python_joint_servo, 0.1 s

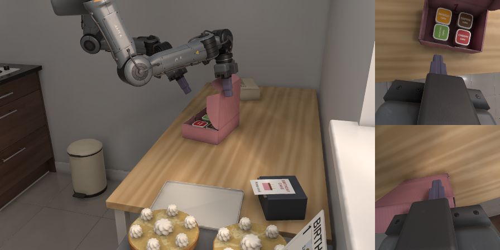R joints 15 2 -19 92 -13 -100 71, 511 -136 212, 13 -11 -98, -65 -76 0, 0. L joints -14 19 -14 110 -39 -49 22, 398 124 152, 44 -37 -82, -65 -76 0, 0. Torso joints 695. Base. Camera 110 -1399 648, 17 90 -39, 98 -19 -2
right.servo_j([0.253, 0.031, -0.336, 1.604, -0.220, -1.750, 1.246])
right.gripper.move(0.000)
left.servo_j([-0.239, 0.339, -0.246, 1.921, -0.673, -0.850, 0.383])
left.gripper.move(0.000)
torso.move(0.695)
base.move(0.000, 0.000, 0.000)

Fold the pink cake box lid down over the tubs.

right.servo_j([0.221, 0.034, -0.405, 1.643, -0.200, -1.757, 1.296])
left.servo_j([-0.239, 0.340, -0.245, 1.921, -0.676, -0.850, 0.384])
